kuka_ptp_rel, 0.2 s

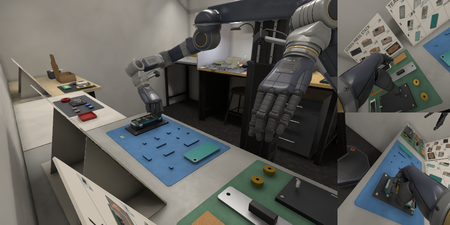R joints 79 69 -95 99 104 -77 -74, 375 -252 35, 0 0 -100, 0 100 0, 1, tips 18 35 106, 19 58 107, 6 43 74, -10 41 66, -22 39 60. L joints 59 55 -48 123 48 -110 27, 429 268 193, 0 0 -100, -100 0 0, 96, tips 15 12 123, 21 -106 124, 4 -106 125, -13 -107 122, -28 -104 102. Torso joints 530. Base. Camera 836 436 386, -57 -73 -38, -77 63 -5

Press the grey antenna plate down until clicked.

R: PTP_REL {A1 -0.03, A2 -0.57, A3 -0.46, A4 -0.57, A5 -0.47, A6 0.23, A7 -0.56}
R: GRIP(0.8)
L: PTP_REL {A1 -0.11, A2 0.05, A3 -0.05, A4 -0.15, A5 -0.06, A6 0.05, A7 0.02}
